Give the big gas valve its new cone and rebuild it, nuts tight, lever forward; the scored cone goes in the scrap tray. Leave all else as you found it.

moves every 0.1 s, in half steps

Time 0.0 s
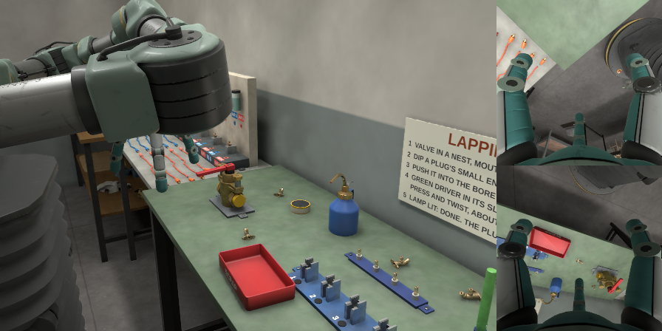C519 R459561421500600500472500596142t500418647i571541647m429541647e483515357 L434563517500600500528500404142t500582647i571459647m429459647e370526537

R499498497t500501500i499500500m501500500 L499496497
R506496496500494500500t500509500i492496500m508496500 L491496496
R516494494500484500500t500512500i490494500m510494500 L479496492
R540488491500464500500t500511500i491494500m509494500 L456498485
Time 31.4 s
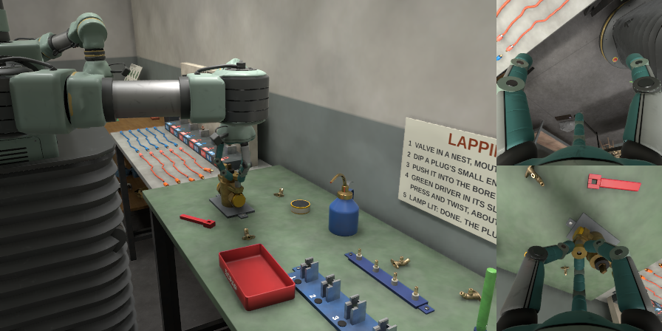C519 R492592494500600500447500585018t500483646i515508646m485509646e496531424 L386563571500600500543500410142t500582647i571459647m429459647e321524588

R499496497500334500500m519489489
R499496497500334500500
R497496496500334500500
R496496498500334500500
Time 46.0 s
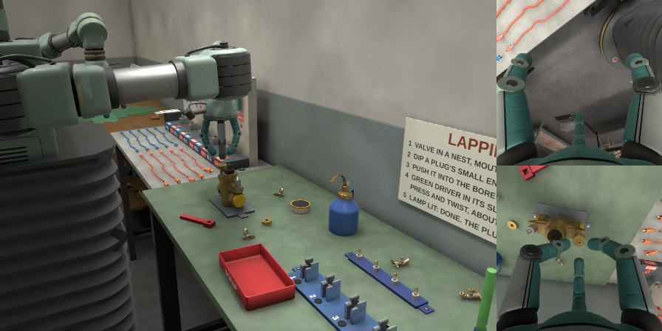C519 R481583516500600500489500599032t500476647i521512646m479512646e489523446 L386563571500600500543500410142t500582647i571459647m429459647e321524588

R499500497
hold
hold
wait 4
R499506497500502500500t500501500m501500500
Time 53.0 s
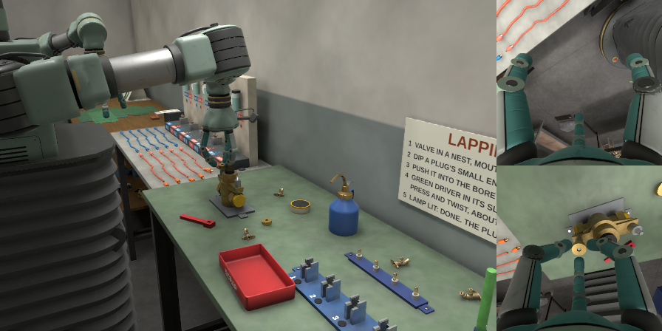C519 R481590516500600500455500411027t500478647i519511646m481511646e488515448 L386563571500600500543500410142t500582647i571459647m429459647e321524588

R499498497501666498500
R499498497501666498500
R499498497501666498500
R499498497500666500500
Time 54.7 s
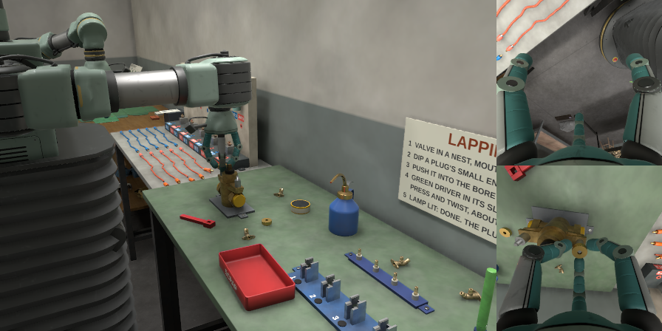C519 R481592516500600499494501600027t500478647i519511646m481511646e489527446 L386563571500600500543500410142t500582647i571459647m429459647e321524588

R497496496500494500500t500505500m504498500
R497496496500478500500t500505500i496498500m504498500
R499496497500456500500t500501500i500501500m504498500
R499498497502416501500t500504498i495497498m504498498
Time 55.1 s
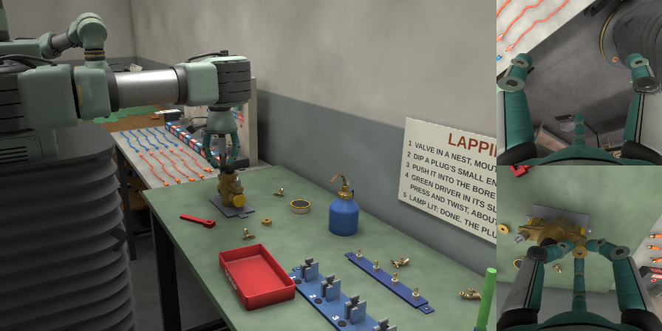C519 R481592516500600499485501599022t500482647i517510647m483509647e489527446 L386563571500600500543500410142t500582647i571459647m429459647e321524588

R498498499502380501500t500510496i488492494m512494494
R499498497502352501500t500511494i486490492m514492492
R499496497500340500500t500512494i486491492m515493492
R499496497500336500500t500513494i485490491m516492491
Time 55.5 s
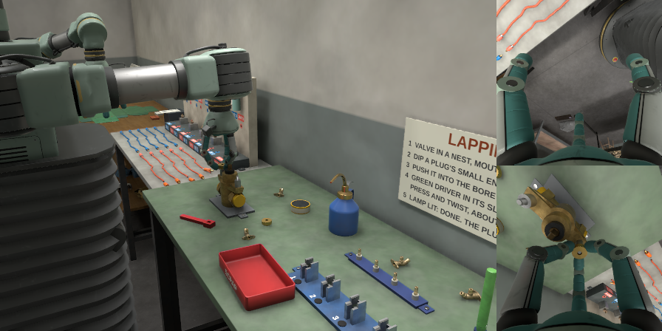C519 R481592516500600500425500566018t500483646i515509646m484508646e489523446 L386563571500600500543500410142t500582647i571459647m429459647e321524588

R499496497500334500500t500514493i484489490m518491490
R499496497500334500500i483488489m519491489
R499496497500334500500
R499496497500334500500
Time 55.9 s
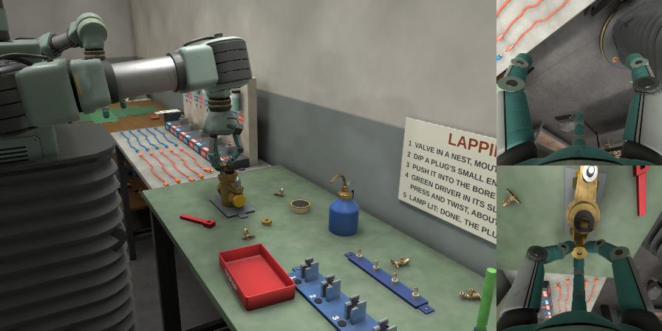C519 R481592516500600500401500484018t500484646i514509646m485508646e488519447 L386563572500600500543500410142t500582647i571459647m429459647e321524588

R499494497500334500500
R499494497502334501500
R499494497500334500500
R499496497500334500500
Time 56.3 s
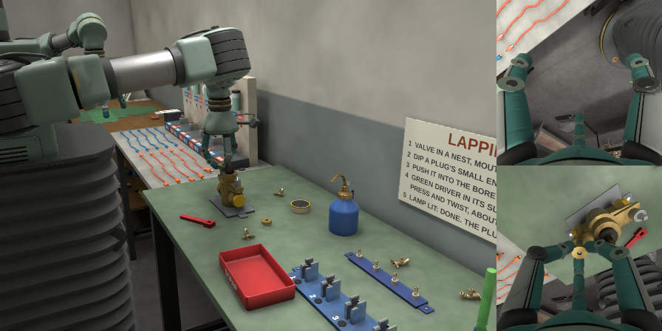C519 R481592516500600500440500420018t500484646i514509646m485508646e488515448 L386563572500600500543500410142t500582647i571459647m429459647e321524588

R499496497500334500500i484488490
R499496497500334500500
R500494496500334500500
R500494496500334500500
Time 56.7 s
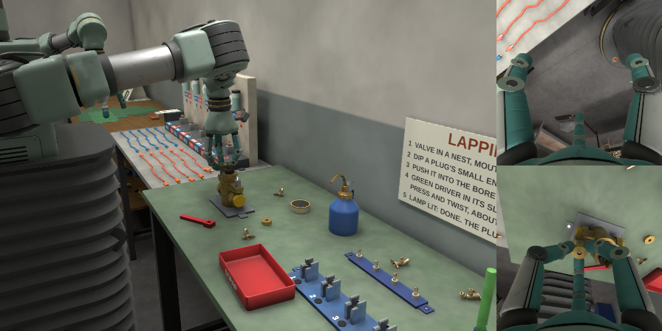C519 R481592516500600500535500406018t500483646i515509646m485508646e487513449 L386563572500600500543500410142t500582647i571459647m429459647e321524588

R500496496500332500500
R499496497500332500500
R499494497500334500500
R499494497500334500500
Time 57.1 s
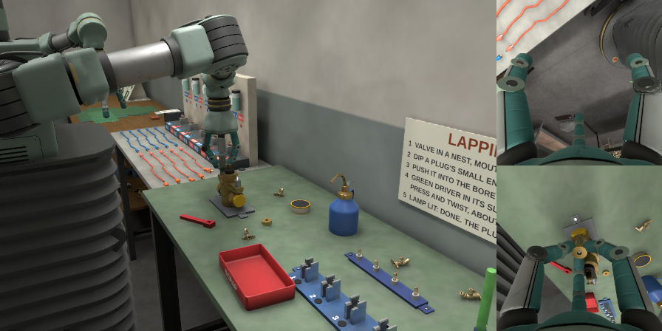C519 R481592516500600500595500469018t500483646i515509646m485508646e486511449 L386563571500600500543500410142t500582647i571459647m429459647e321524588

R499494497500334500500
R499496497500334500500
R499496497500342500500
R499496497500382500500
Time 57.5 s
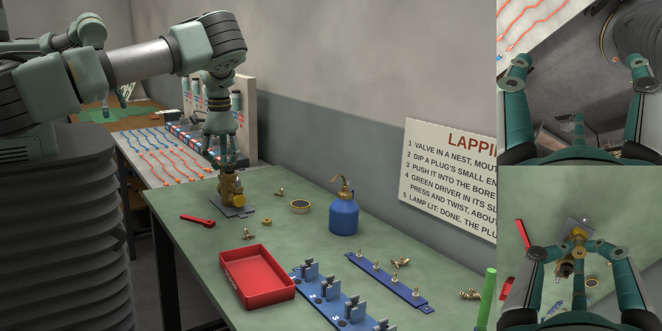C519 R481592516500600500585500553018t500483646i515509646m485508646e486509450 L386563571500600500543500410142t500582647i571459647m429459647e321524588

hold
R499494497500470500500
hold
hold
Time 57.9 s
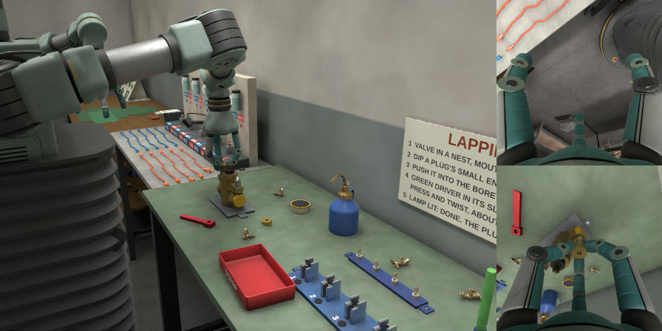C519 R481592516500600500565500576018t500483646i515509646m485508646e486509450 L386563571500600500543500410142t500582647i571459647m429459647e321524588

hold
R499494497500502500500t500511495i488490493m514494493
R499492497500508500500t500504499i496497498m505498498
R499488497500526500500t500499500i500501500m499500500
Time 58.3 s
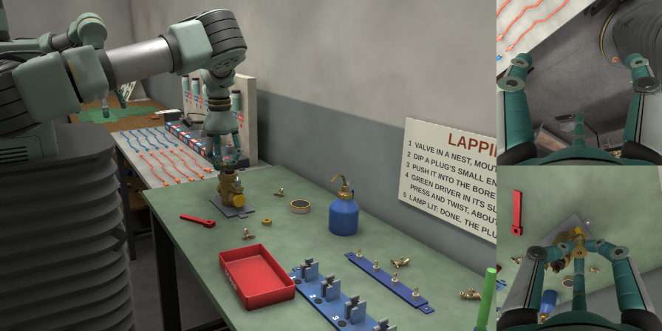C519 R481592516500600500566500576019t500483647i516509646m485509646e486509450 L386563571500600500543500410142t500582647i571459647m429459647e321524588

R499486497500552500500t500498500i501501500m498501500
R499484497500592500500t500498499i502501499m498501499
R499486497500624500500
R499492497500648500500m499500500e504512497
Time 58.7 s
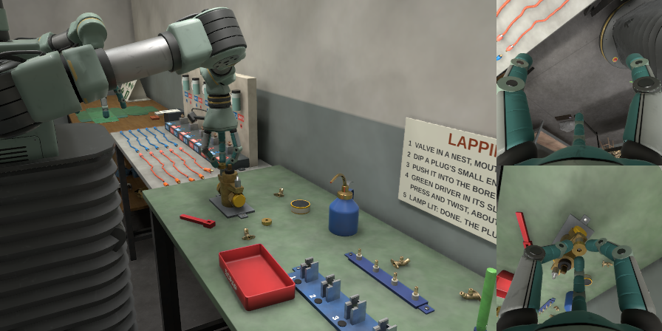C519 R481590516500600500589500545024t500480646i518510646m483510646e486508449 L386563571500600500543500410142t500582647i571459647m429459647e321524588

R499496497500658500500t500498500i501501500e504514497
R499498497500664500500i501501501m499501501
R499498497501664498500
R499498497501666498500
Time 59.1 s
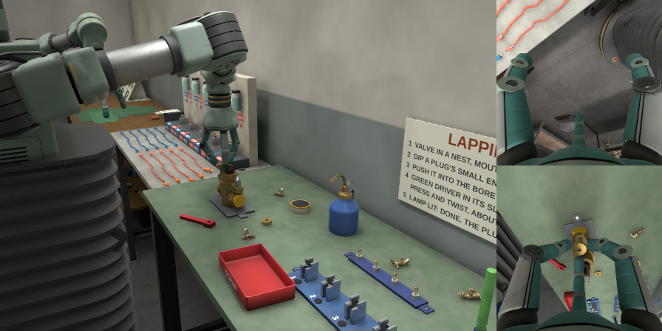C519 R481589516499600500596500473027t500479646i519511646m482510646e486509449 L386563571500600500543500410142t500582647i571459647m429459647e321524588

R499498497501664498500
R499498497500666500500
R499496497500664500500
R499496497500666500500e504522500
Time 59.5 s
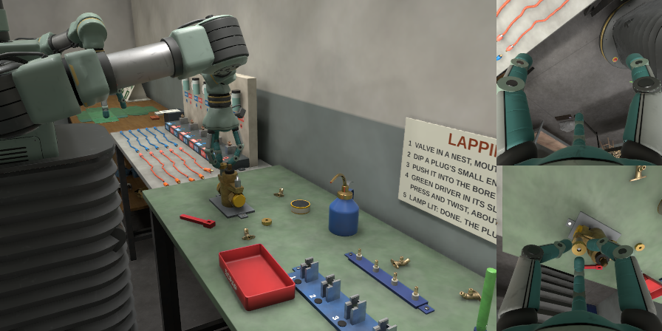C519 R481589516500600500540500408027t500478646i519511647m481511647e487511448 L386563571500600500543500410142t500582647i571459647m429459647e321524588

R497496496500666500500
R497498496501666498500
R497498496501664498500
R499498497501664498500
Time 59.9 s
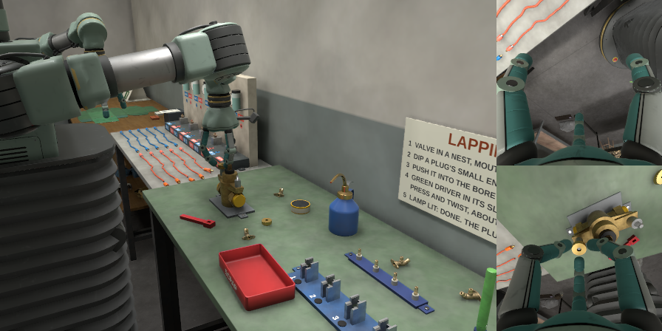C519 R481589516500600500454500411027t500478646i519511647m481511647e488514448 L386563571500600500543500410142t500582647i571459647m429459647e321524588

R499498497500664500500
R499498497502666501500
R499498497500666500500
R499498497500666500500
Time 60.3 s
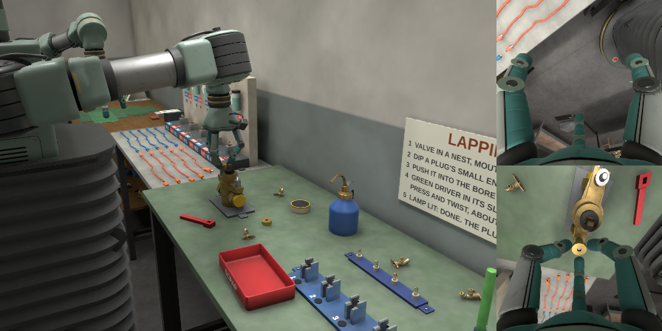C519 R481589516500600500401500489027t500478646i519511647m481511647e488517447 L386563571500600500543500410142t500582647i571459647m429459647e321524588

R499498497500664500500
R499500497500664500500
R499502497501664498500
R499508497500666500500
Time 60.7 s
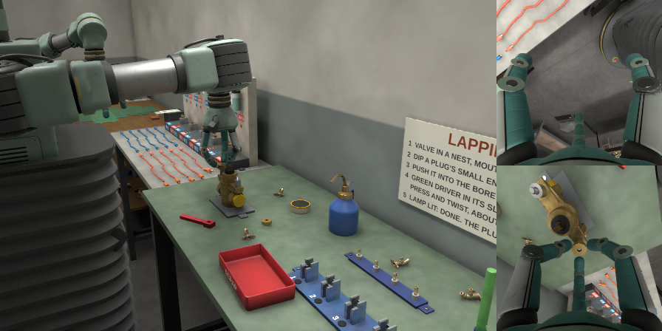C519 R481590516500600500428500570027t500478646i519511647m481511647e489521447 L386563571500600500543500410142t500582647i571459647m429459647e321524588

R499510497500658500500
R499508497500616500500
R499504497500568500500
hold
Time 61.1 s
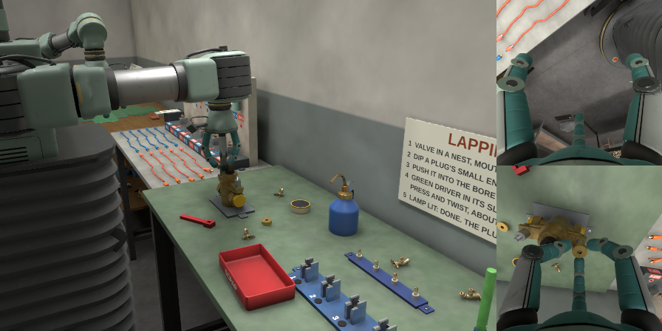C519 R481591516500600500486500599027t500478646i519511647m481511647e489525446 L386563571500600500543500410142t500582647i571459647m429459647e321524588

hold
hold
R499498497
Rt500503500i496498500m504498500
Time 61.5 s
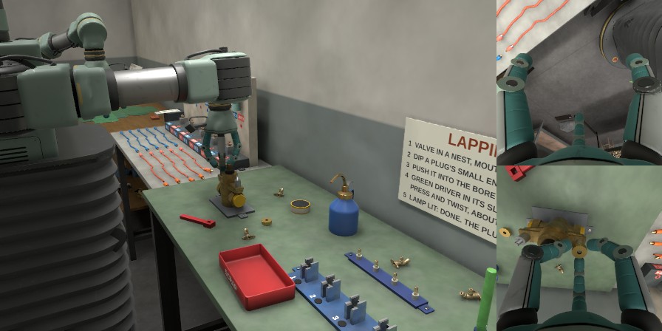C519 R481591516500600500494500600027t500478646i519511647m482511647e489526446 L386563571500600500543500410142t500582647i571459647m429459647e321524588

Rt500504500i496497500
R499498497500496500500i495497500m504497500
R499498497500480500500t500504501i499500500m501500500
R499498497500456500500t500503499i495497498m505497498
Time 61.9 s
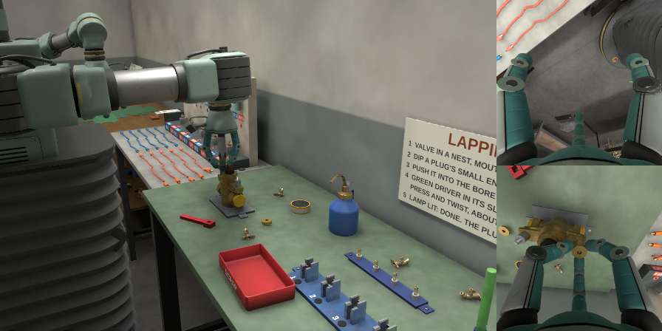C519 R481591516500600500489500599021t500482647i516510647m484509647e489525446 L386563571500600500543500410142t500582647i571459647m429459647e321524588

R499498497500416500500t500508496i488493493m513493493
R499498497500378500500t500513492i481488488m519489488
R499496497500352500500t500513493i481488488m519489488
R499496497500340500500i482489489
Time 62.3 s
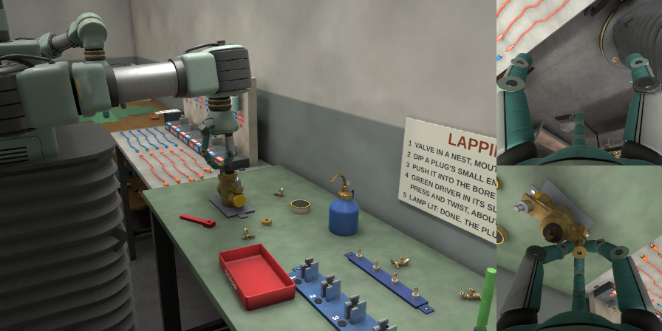C519 R481592516500600499441500581018t500483645i515509646m486508646e489523447 L386563572500600500543500410142t500582647i571459647m429459647e321524588

R499496497500336500500m518490489
R499494497502334501500
R499496497502334501500
R499496497500334500500
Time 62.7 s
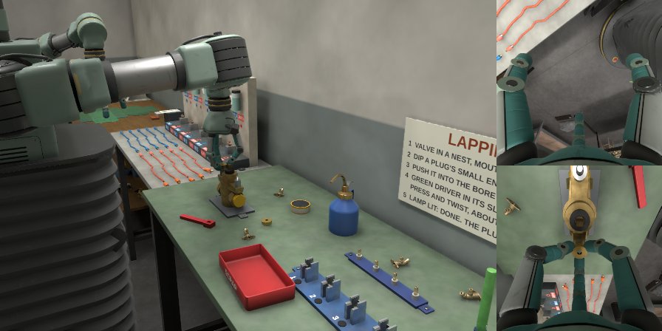C519 R481592516500600500400500495018t500483646i515508646m486509646e488519447 L386563571500600500543500410142t500582647i571459647m429459647e321524588

R499496497500334500500
R499496497500334500500
R500494496500334500500
R500494496500334500500
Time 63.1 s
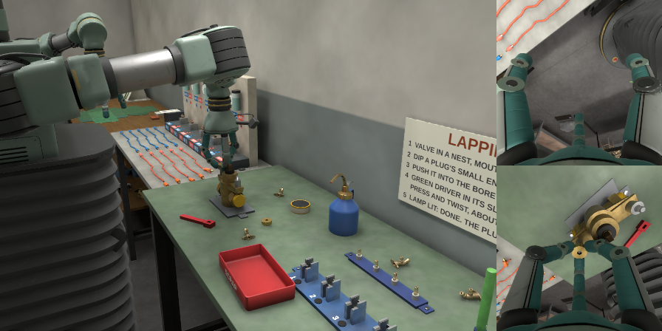C519 R481592516500600500432500427018t500483646i515508646m486509646e488515448 L386563572500600500543500410142t500582647i571459647m429459647e321524588

R500496496500334500500
R499496497500334500500
R499496497500334500500
R499494497502332501500
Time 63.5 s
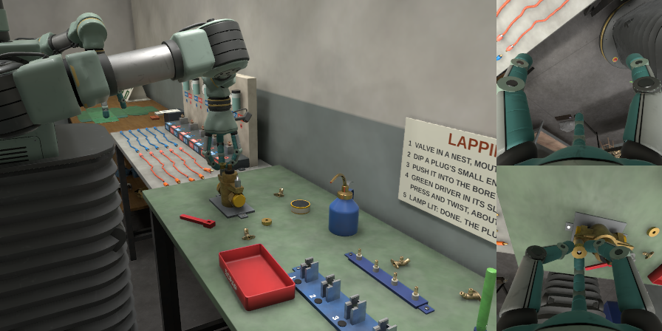C519 R481592516500600500525500403018t500483646i515508646m485508646e487512449 L386563571500600500543500410142t500582647i571459647m429459647e321524588

R499494497500332500500
R499494497500332500500
R499496497500334500500
R499496497500334500500i482491490m518490490
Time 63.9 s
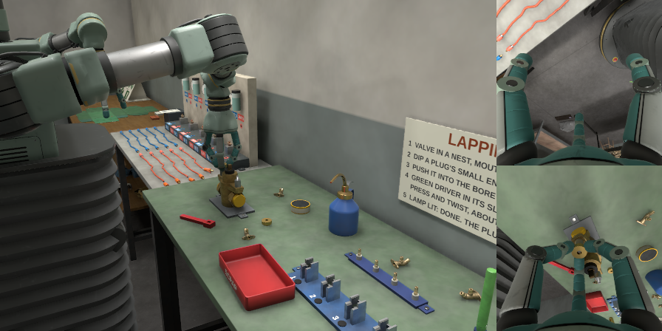C519 R481592516500600500591500458018t500483646i515508646m486508646e486510449 L386563571500600500543500410142t500582647i571459647m429459647e321524588

R499496497500334500500
R499494497500334500500
R499494497500334500500
R499496497500342500500
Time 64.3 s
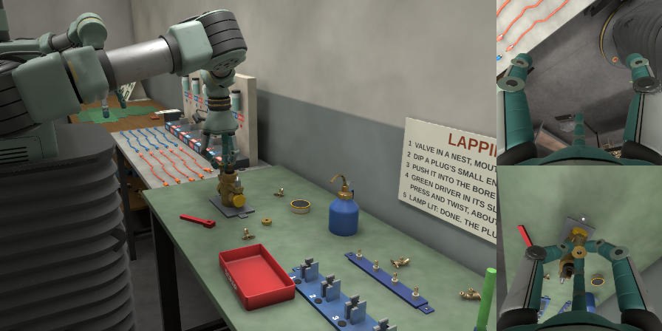C519 R481591516500600500590500544018t500483646i515509646m485508646e486509449 L386563572500600500543500410142t500582647i571459647m429459647e321524588

R499496497500382500500
R499496497500430500500
hold
hold
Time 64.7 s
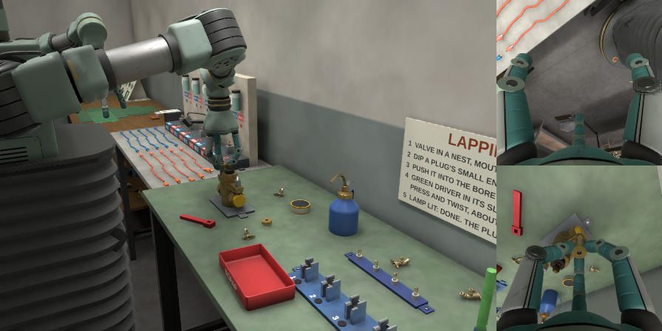C519 R481591516500600500565500576018t500483646i515509646m485508646e485508450 L386563571500600500543500410142t500582647i571459647m429459647e321524588

hold
hold
R499494497500502500500t500510496i486492493m514493493
R499492497500508500500t500503499i495497498m505497498
R499488497500528500500t500499500i501500500m499500500
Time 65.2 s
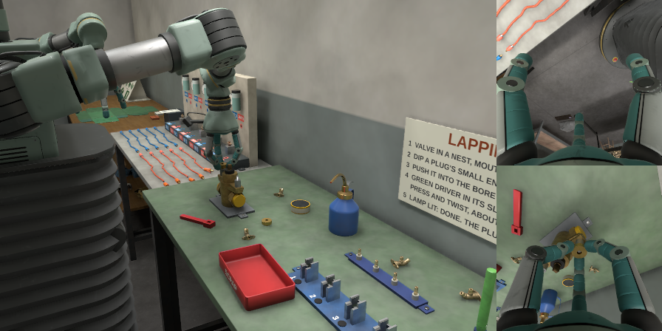C519 R481591516500600500565500576018t500483646i515509646m485508646e485508450 L386563572500600500543500410142t500582647i571459647m429459647e321524588

R499486497500552500500t500498500i501501500m498501500
R499484497500590500500t500498499i501501499
R499486497500624500500
R499492497500648500500
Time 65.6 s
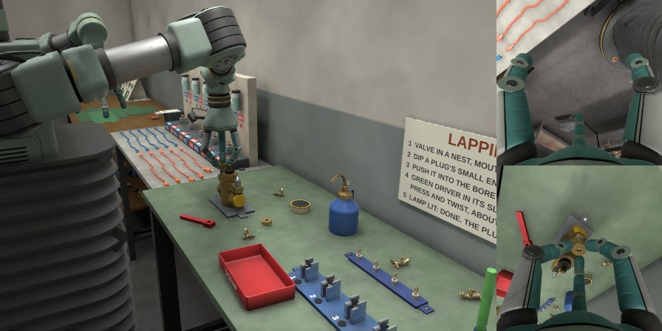C519 R481589516500600500589500545023t500480645i517510646m483509646e485507450 L386563571500600500543500410142t500582647i571459647m429459647e321524588

R499496497500660500500t500500501i501501501m498501500
R499498497500664500500t500499501i502501501e504518500
R499498497501664498500m498501500
R499496497501664498500
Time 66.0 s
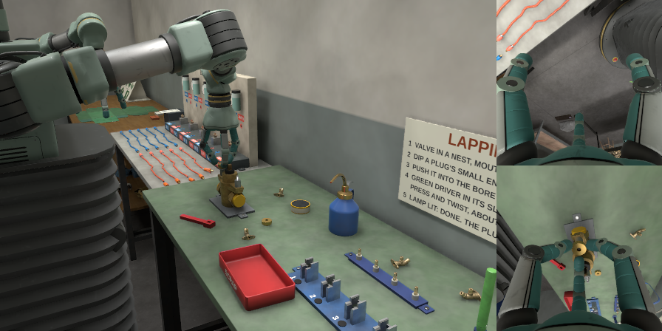C519 R481589516500600500593500462026t500479646i518510647m482510646e486509449 L386563572500600500543500410142t500582647i571459647m429459647e321524588

R498496495501664498500t500499500
R497498496500666500500
R497498496502666501500
R499498497500666500500
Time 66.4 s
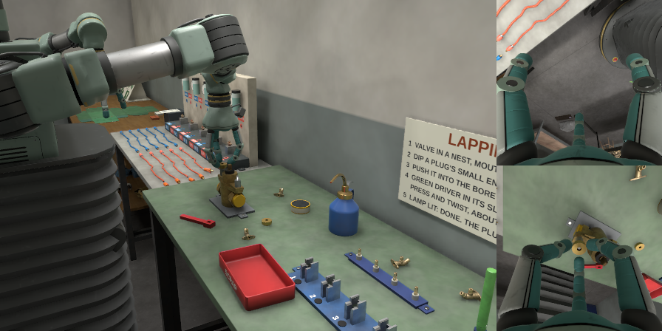C519 R481589516500600500530500404027t500478646i519511647m481511646e487511448 L386563571500600500543500410142t500582647i571459647m429459647e321524588

R499498497501664498500
R499496497500664500500
R499498497501664498500
R499498497500666500500
